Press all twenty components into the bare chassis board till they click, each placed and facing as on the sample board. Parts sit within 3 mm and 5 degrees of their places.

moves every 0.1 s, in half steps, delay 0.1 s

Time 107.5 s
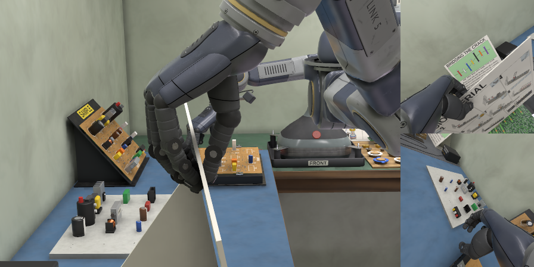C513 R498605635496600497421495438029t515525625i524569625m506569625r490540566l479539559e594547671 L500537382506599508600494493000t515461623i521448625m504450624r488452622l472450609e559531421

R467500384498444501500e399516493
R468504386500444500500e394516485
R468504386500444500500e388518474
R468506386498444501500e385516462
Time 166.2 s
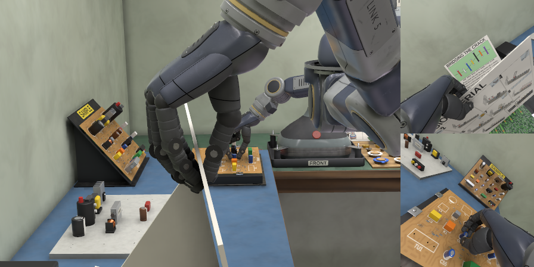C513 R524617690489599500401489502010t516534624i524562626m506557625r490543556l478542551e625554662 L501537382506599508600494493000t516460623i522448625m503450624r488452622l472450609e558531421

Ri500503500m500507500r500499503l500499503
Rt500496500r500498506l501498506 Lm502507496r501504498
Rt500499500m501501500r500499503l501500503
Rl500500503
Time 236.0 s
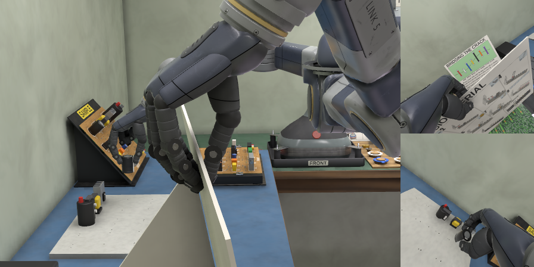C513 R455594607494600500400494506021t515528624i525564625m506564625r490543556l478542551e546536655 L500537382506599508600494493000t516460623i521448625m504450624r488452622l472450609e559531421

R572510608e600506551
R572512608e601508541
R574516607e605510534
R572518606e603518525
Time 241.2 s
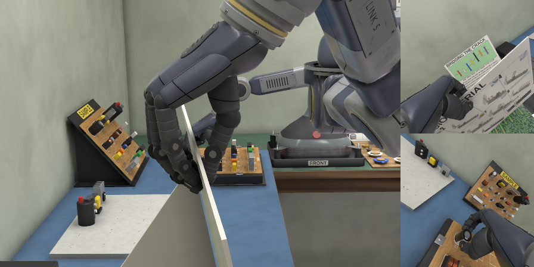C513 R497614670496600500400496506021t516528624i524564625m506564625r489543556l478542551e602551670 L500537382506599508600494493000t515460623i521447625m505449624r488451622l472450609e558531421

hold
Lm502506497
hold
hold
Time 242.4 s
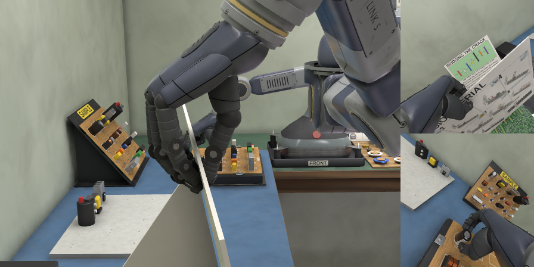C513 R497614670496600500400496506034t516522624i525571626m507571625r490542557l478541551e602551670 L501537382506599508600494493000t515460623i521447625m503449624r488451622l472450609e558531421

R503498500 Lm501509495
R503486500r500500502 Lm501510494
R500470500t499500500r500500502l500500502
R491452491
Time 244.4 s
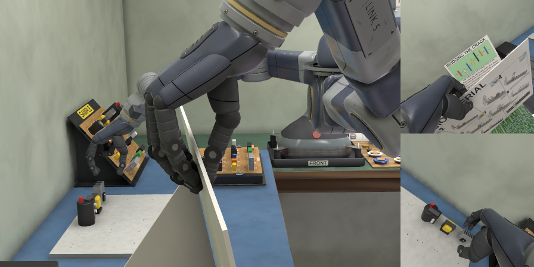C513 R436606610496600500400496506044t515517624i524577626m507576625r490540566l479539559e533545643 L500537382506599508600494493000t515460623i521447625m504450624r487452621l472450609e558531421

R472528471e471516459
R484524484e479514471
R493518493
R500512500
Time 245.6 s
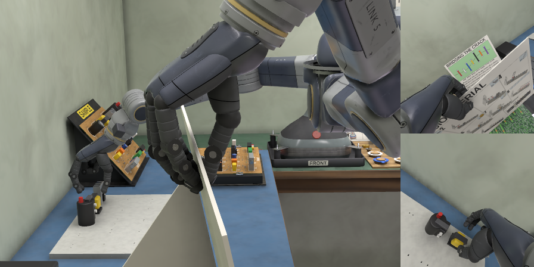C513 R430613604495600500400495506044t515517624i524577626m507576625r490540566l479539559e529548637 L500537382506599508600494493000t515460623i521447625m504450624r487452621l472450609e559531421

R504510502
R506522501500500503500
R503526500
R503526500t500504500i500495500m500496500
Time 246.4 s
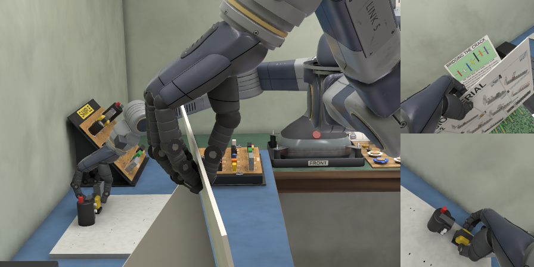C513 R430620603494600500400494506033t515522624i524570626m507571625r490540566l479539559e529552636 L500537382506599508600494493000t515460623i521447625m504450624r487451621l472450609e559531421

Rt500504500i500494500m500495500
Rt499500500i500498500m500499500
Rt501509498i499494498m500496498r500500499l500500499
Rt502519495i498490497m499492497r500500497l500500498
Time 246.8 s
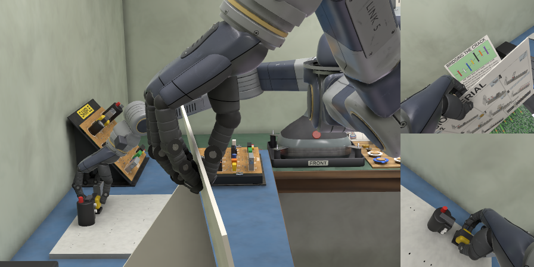C513 R430620603494600500400494506029t515523625i524567626m507568626r490540566l479539559e529552636 L500537382506599508600494493000t515460623i521447625m504450624r487451621l472450609e559531421

Rt502526492i498487496m499488495l501500497
Rr500500497
R501496502t502525492i498486495m500488495r500500497l501501497
R501482502i498485496m500488496
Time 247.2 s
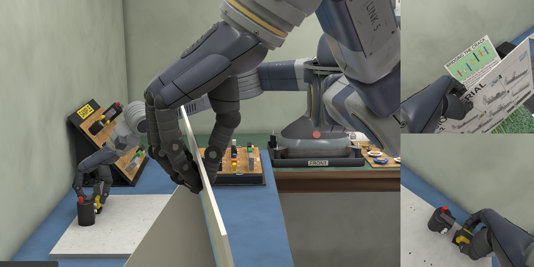C513 R430620603494600500400494506026t515525624i524567626m506567625r490540562l479539556e529552636 L500537382506599508600494493000t515460623i521447625m504450624r487451621l472450609e559531421

R504462502i498486496r500500497l500500498
R510438510r500501497l500500498e506464515
R521422522e515456528
R541418547e537456552
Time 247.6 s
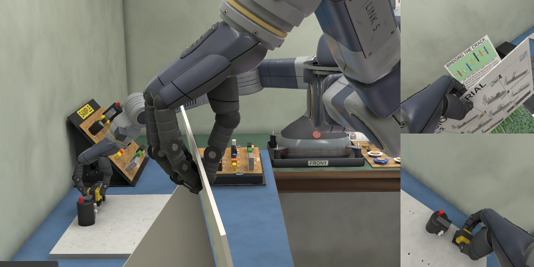C513 R431610605493600500400493506026t515525624i523566626m507567625r490541559l479540553e531545640 L500537382506599508600494493000t515460623i521447625m504450624r487451621l472450609e559531421

R559424573t503525492r500501498l500501499e557458567
R572438591e574462573 Lt501467482i497523487
R578452596499498498500e584474570
R581464600r500501499l500501499e590484564
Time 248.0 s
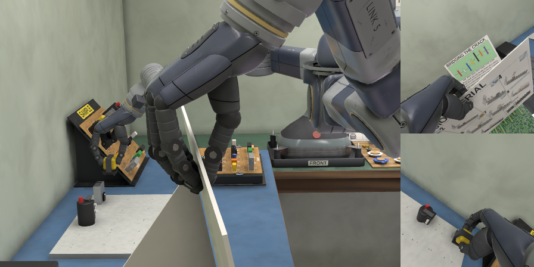C513 R444595621493600500400493506026t515525624i523566626m507567625r490542557l478541552e547537656 L501537382506599508600495493000t515460623i522448625m504450624r487451621l472450609e558531421

R582474601e594492556
R583482603e595500548
R584486605e594506539
R586494603499500498500e595510531
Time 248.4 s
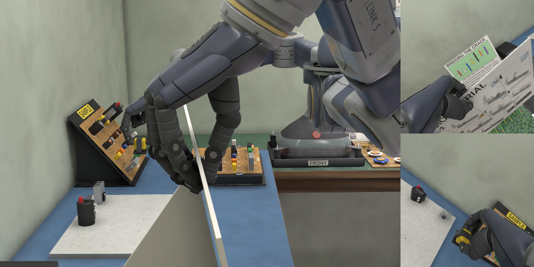C513 R462590643493600500400493505026t515525624i523566626m507567625r490542556l478542551e569536667 L501537382506599508600494493000t515460623i522448625m504450624r487451622l472450609e558531421

R586502603e592516523
R583510603e585524516
R582516601e582530508
R578528599e576536503
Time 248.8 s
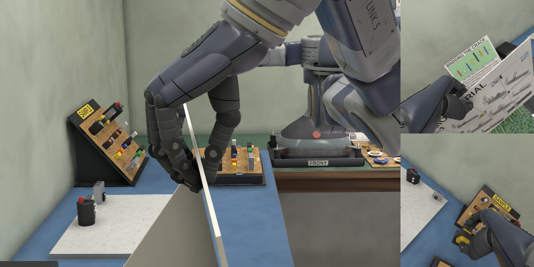C513 R480591665494600500400494505026t515525624i523566626m507567625r490542556l478542551e590541671 L500537382506599508600494493000t515460623i522448625m504450624r487451622l472450609e558531421

R572538591502500499500e560538499
R560546575e544540496
R549552559e533540494
R532552538e518534494
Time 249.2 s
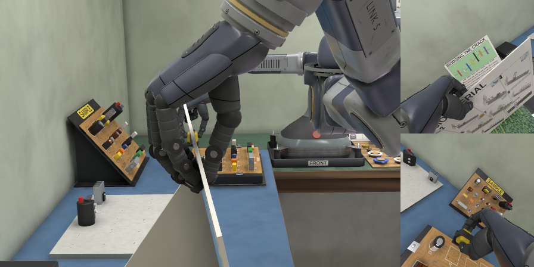C513 R494600684494600500400494505026t515525624i523566626m507567625r490542556l478542551e601550670 L501537382506599508600494493000t515460623i522448625m504450624r487451622l472450609e558531421

R518552522e507530495
R507540507
R504526502
R503512500
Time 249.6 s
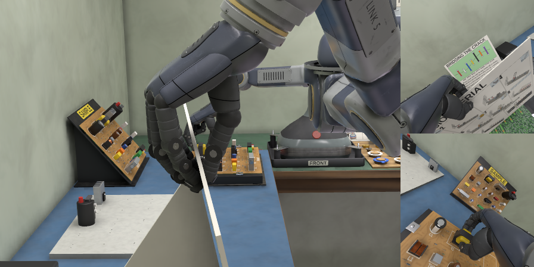C513 R498610688494600500400494505026t515525624i523566626m507567625r490542556l478542551e602556669 L500537382506599508600494493000t515460623i522448625m504450624r487451622l472450609e558531421

hold
hold
R500500500499502498500
R500502500498504497500
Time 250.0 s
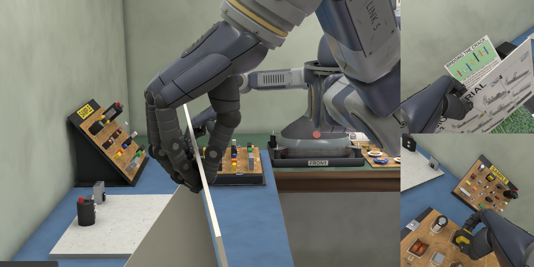C513 R498612688495600500400495506026t515525624i523566626m507567625r490542556l478542551e601556669 L501537382506599508600494493000t515460623i522448625m504450624r487451622l472450609e558531421

R500504500
R500504500
R503504500
R503504500
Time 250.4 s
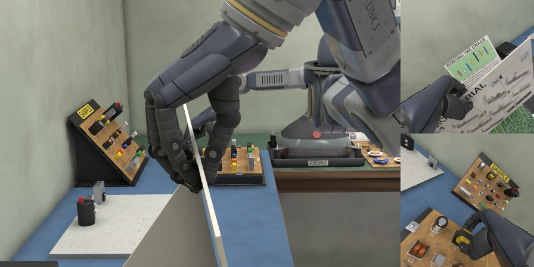C513 R497613687496600500400496507026t515525624i523566626m507567625r490542556l478542551e600556669 L500537382506599508600494493000t515460623i522448625m504450624r487451622l472450609e558531421

R503506500
R503506500
R503504500 Lm501510494
hold
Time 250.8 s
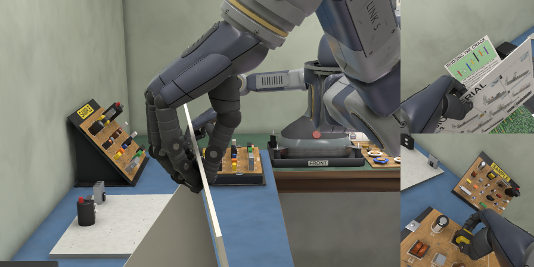C513 R497614687496600500400496507026t515525624i523566626m507566625r490542556l478542551e601557669 L501537382506599508600495493000t515460623i522448625m504450624r487451622l472450609e558531421

hold
R503510500 Li497523487m503508495
R503516500
R503520500
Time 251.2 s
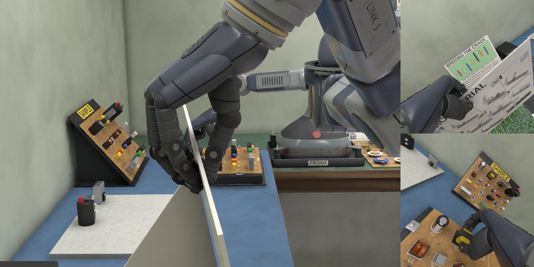C513 R497614687495600500400495507026t515525624i523566625m507566625r490542556l478542551e600557669 L501537382506599508600495493000t515460623i521448625m504449624r487451622l472450609e558531421

R503524500 Li498524487m500512494
R503526500
R503528500
hold
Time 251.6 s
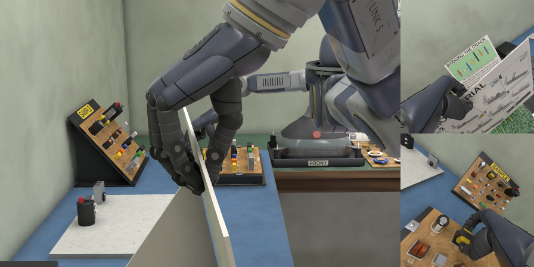C513 R497614687495600500400495508026t515525624i523566625m507566625r490542556l478542551e600558669 L501537382506599508600495493000t515460623i521448625m505450624r487452621l472450609e558531421

hold
hold
R503516500
R503506500
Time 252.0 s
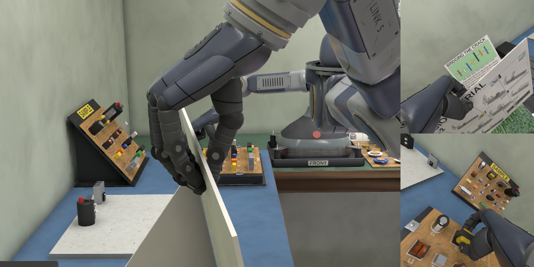C513 R497614687495600500400495508026t515525624i523566625m507566625r490542556l478542551e600558669 L501537382506599509600495493000t515460623i520448625m505450624r488452621l472450609e558531421

R503500500e501490502
R503494500
R503492500
R503492500
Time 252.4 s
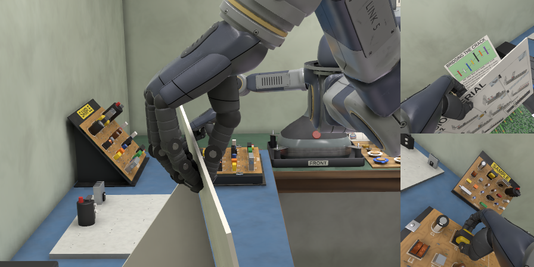C513 R497614687496600500400496507026t515525624i523566625m507566625r490542556l478542551e600556669 L500537382506599508600494493000t515460623i520448625m505450624r488452621l472450609e558531421

R503492500
hold
hold
R503496500t501513497i499493498m499494498
R503498500t499500500i500499500m500499500
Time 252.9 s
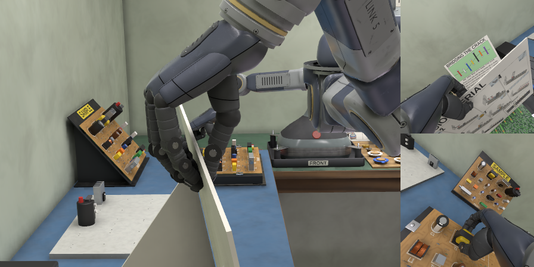C513 R497614687496600500400496507026t515524624i523566625m507566625r490542556l478542551e601556669 L500537382506599508600494493000t515460623i520448625m505450624r488452621l472450609e558531421

Rt500499500i500502500m500501500
R503500500t500498500i500503500m500503500
Rt500497500i500504500m500504500
Rt500495500i500506500m500506500r500499502l500499501
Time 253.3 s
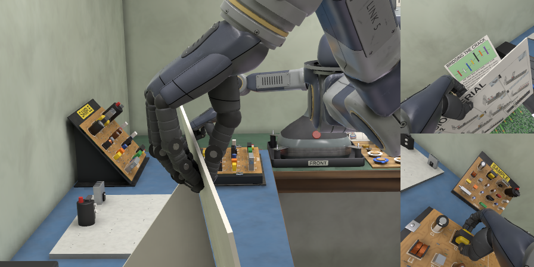C513 R497613688496600500400496507033t515522624i523569626m507570625r490542556l478542551e601556669 L501537382506599508600494493000t515460623i520448625m505450624r488452621l472450609e558531421

Rt500498500m500504500r500497503l500499503
Rr500499506 Li498524486m500512492r501503499
Rr500499504l501498506
Rr500500503l501500503
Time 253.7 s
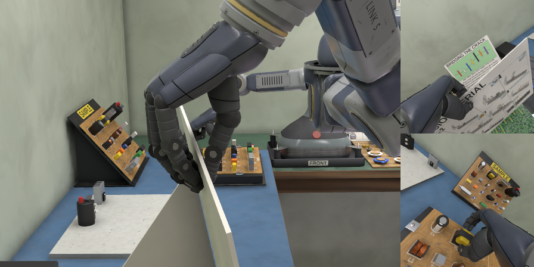C513 R497614687496600500400496507039t515519624i523574626m507574625r490540562l478540555e600556669 L500537382506599508600494493000t515460623i521448625m505450624r488452622l472450609e558531421

Rr500500502l500501503
R503502500r500500502l500500502
Rr500500502l500500502 Li497523487m500511493
Rr500500502
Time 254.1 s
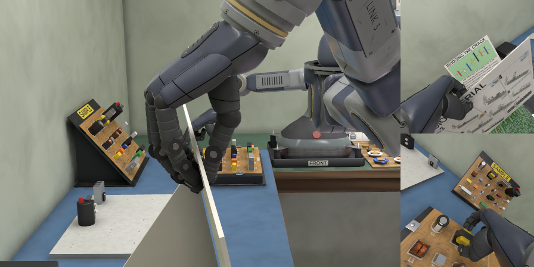C513 R497614687496600500400496507039t515519624i523574626m507574625r490540564l478540559e600557669 L501537382506599508600494493000t515460623i522448625m506450624r488452622l472450609e558531421

Rr500500502l501499501 Lm499512492
Lm497515490
R502492499
R502478499 Lm499513492
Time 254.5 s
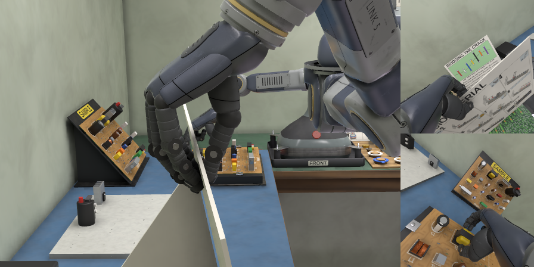C513 R497613687496600500400496507039t515519624i523574626m507574625r490540566l479539560e601556669 L501537382506599508600494493000t515460623i522448625m505450623r488452622l472450609e558531421

R497460495 Lm500511493
R487444485e492466506
R467438467t500502500i500498500m500498500e476456507
R445442446t501511499i500494499m500495499r500501499l500500499e456454507 Lm499513492
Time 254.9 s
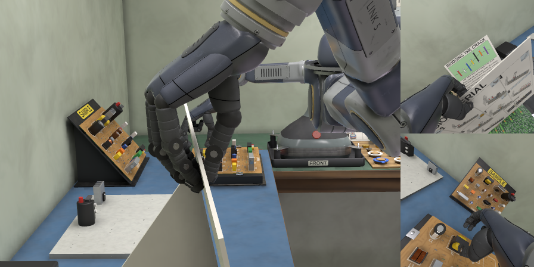C513 R494603684496600500400496507038t515520624i523574626m507573625r490540566l479539560e598550670 L501537382506599508600495493000t516460623i522448625m507450624r488452622l472450609e558531421

R429456428t500503500i500498500m500498500r500501500l500501500e439460504
R422472421t501511498i500494499m500494499r500500499l500500499e428470499
R418484419501498502500t500498500i500499500m500500501r500500501l500500501e418480495 Lm501510494
R417492417e413486488 Lm501509495
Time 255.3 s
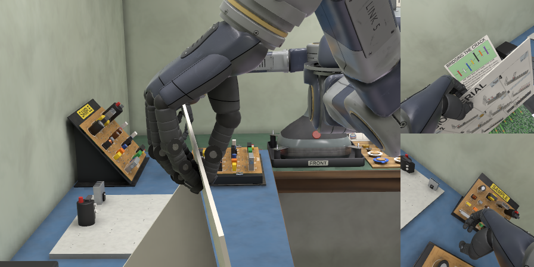C513 R476596667496600500400496507024t516529623i523568625m507568625r490540565l479539559e582543670 L500537382506599508600494493000t515460623i522448625m504450623r488452622l472450609e558531421

R415500415m500502500e407488480
R417508414e404492472 Lm500511493
R418512416i500501500e407496466 Lm502508495
R418516419e409504459 Lm501510494
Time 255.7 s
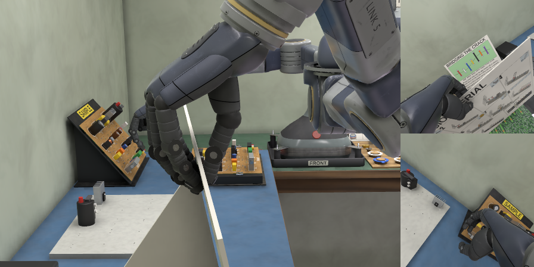C513 R457597648496600500400496506030t515524624i523569625m507570625r490541566l479539560e562541664 L500537382506599508600494493000t515460623i522448625m506449624r488451622l472450609e558531421

R420520422500500503500e412512452 Lm499513492
R427526424e419514447 Lm500511493r501504498
R435528433 Lt502467483m501509495
R443526445 Lm499512492
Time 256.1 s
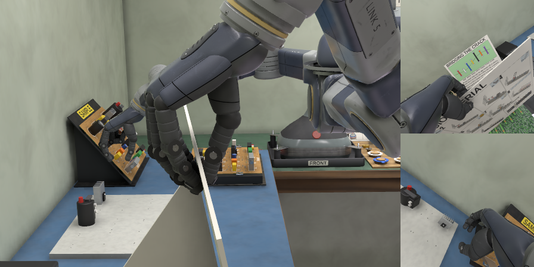C513 R440603631496600500400496506030t515524624i524570625m507570625r490541566l479539560e543543653 L500537382506599508600494493000t516460624i522448625m507450624r488451622l472450609e558531421

R456528455 Lm499514491r500503499
R467528464 Lt502467482m500512493
R477526477
R489522488 Lm501508496r501504498
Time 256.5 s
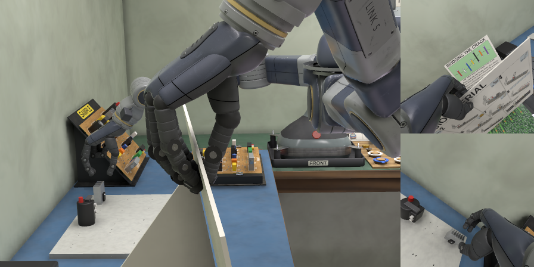C513 R431609623495600500400495506030t515524624i524570625m507570625r490541566l479539560e535548644 L500537382506599508600494493000t515461624i522448625m503450623r488452622l472450609e559531421

R498514497 Lm502506497
hold
R503500500
Lm501509494r500503498
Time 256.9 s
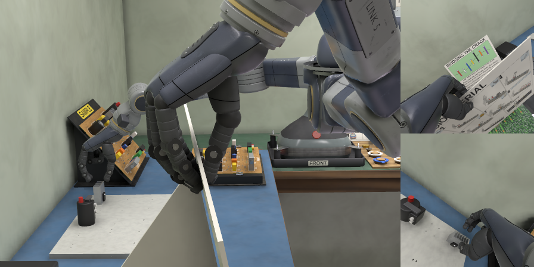C513 R431611622495600500400495506030t515524624i524570625m507570625r490541566l479539560e534549644 L501537382506599508600494493000t515460624i522448625m504450624r488452622l472450609e559531421

hold
R503506500
R503516500501498502500e498502497 Lm501508496r501504498
R503524500
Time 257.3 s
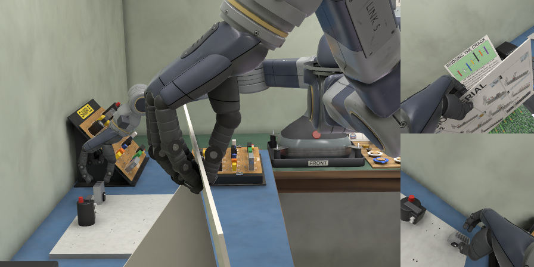C513 R431613622495600500400495506030t515524624i524570625m507570625r490541566l479539560e534550643 L501537382506599508600494493000t515460624i522448625m503450623r488452621l472450609e558531421

R504524502
R504522502t500504500i500496500m500495500
R504514502
R503508500i500496500m500495500
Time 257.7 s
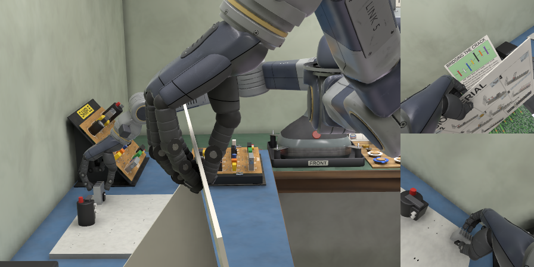C513 R431618622495600501400495505024t515527624i524567625m507566625r490541566l479539560e534552643 L500537382506599508600494493000t515460624i522448625m502450624r488452622l472450609e558531421

Rt500503500i500496500m500495500
Rt500503500i500496500m500495500
Ri500496500m500495500
Rt500503500i500496500m499500500 Lt502467482m502507496r500503499
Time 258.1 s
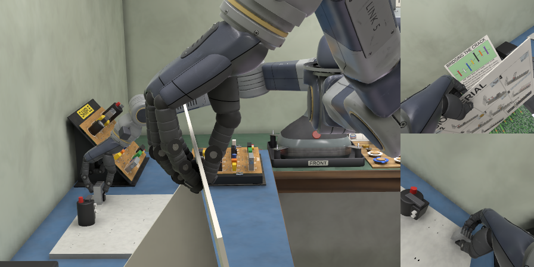C513 R431618622495600501400494505017t515529624i524562625m507561625r490541566l479539560e534552643 L500537382506599508600494493000t515460624i522448625m502450624r488452622l472450609e558531421

Rt500499500i500496500m500501500
Rt499500500i500499500m500499500
Rt500510498i499496499m500494498r500500498l500500498 Lm502508496r501505498
Rt502520494i499492497m499489496r500500497
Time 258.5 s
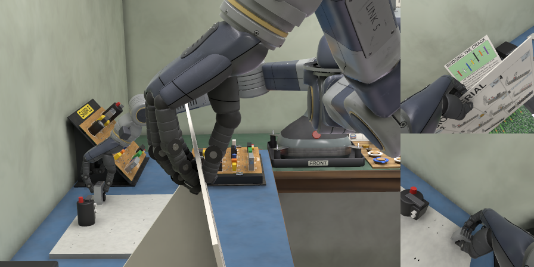C513 R431618622494600501400494505016t515529624i524561626m506561625r490541566l479539560e534552643 L500537382506599508600494493000t515460623i522448625m503450624r487451622l472450609e558531421

Rt503526490i498489495m499488494l501500497
Rt503524491i498488495m499488494r500500497 Lm501509495r501504498
R502496503t503524491i498487495m500487494r500500497l501501497
Rt502524491i498487496
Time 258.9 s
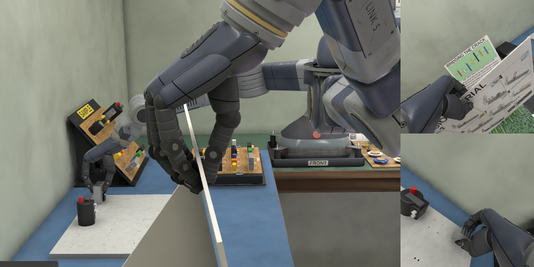C513 R431618622495600501400495505013t516532624i524560625m506560625r490540562l479539556e534552643 L500537382506599508600494493000t515460624i522448625m502450624r488452622l472450609e558531421

Rr500500497l500500498 Lm502508496
Rl500500498
Rr499500497l500500498
R503496500
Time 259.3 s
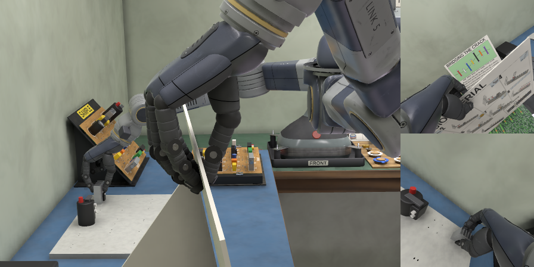C513 R431618622495600501400495505013t515531624i523560625m507560625r490540559l479540553e534552643 L500537382506599508600494493000t515461624i522448625m502450624r488452622l472450609e558531421

R504482502r500501498l500501498
R507466507
R521450522
R535440539r499501499l500501499e529466538
